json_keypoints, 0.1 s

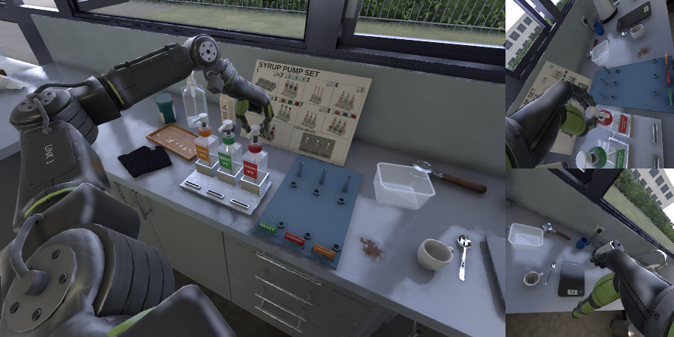R 585 -108 371, 0 0 -100, 100 0 0, 96, tips 15 -12 123, 21 106 124, 4 106 125, -13 107 122, -28 104 102. L 462 483 226, 7 0 -100, -85 52 -5, 19, tips 15 -30 124, 24 -64 125, 6 -64 125, -10 -43 56, -22 -42 51. Base. Head 48 41. Camera 79 65 575, 50 56 -66, 74 -67 0
{"right": {"points": [585.4, -107.7, 491.3, 527.1, -107.9, 371.4, 643.1, -107.9, 371.1], "thumb": [15.0, -12.0, 123.1], "index": [21.1, 105.6, 124.2], "middle": [4.0, 106.3, 125.3], "ring": [-12.5, 106.7, 121.6], "little": [-28.1, 104.4, 102.2]}, "left": {"points": [453.6, 482.0, 345.5, 445.3, 492.6, 224.7, 478.0, 472.5, 226.8], "thumb": [14.5, -30.5, 123.6], "index": [23.8, -63.9, 124.9], "middle": [5.5, -64.1, 124.9], "ring": [-10.1, -42.6, 55.9], "little": [-21.9, -41.7, 50.9]}, "base": [0.0, 0.0, 0.000], "head": [0.840, 0.712]}

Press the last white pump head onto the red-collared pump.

{"right": {"points": [585.4, -107.8, 491.4, 527.1, -107.9, 371.5, 643.1, -107.8, 371.2]}, "left": {"points": [459.3, 484.0, 341.2, 451.2, 488.9, 221.0, 471.6, 476.4, 221.5], "thumb": [16.8, -52.5, 115.7], "index": [21.8, -51.9, 120.9], "middle": [5.5, -53.1, 120.7], "ring": [-10.6, -42.1, 56.3], "little": [-21.5, -41.7, 50.9]}, "base": [-0.2, 0.1, 0.000]}
